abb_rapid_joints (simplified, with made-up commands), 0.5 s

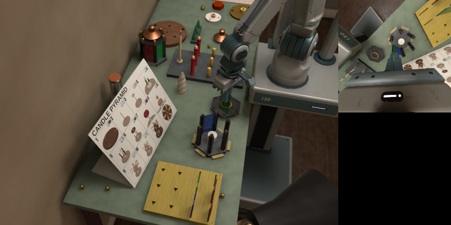R joints 18 8 -26 136 6 37 -105, 295 -220 251, 0 0 -100, 83 -56 0, 2. Torso joints 611. Base. Camera 1154 -212 1145, -63 -16 -76, -24 97 0
MoveAbsJ [18.4,7.8,-26.1,136.4,5.7,36.9,-104.8], v10, fine, tool0;
g_MoveTo 1.8;
Set_torso [610.5];
Set_base [0.0,0.0,0.0];

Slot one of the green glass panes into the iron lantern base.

MoveAbsJ [20.9,10.0,-25.6,139.0,7.4,32.7,-112.4], v60, fine, tool0;
g_MoveTo 0.0;
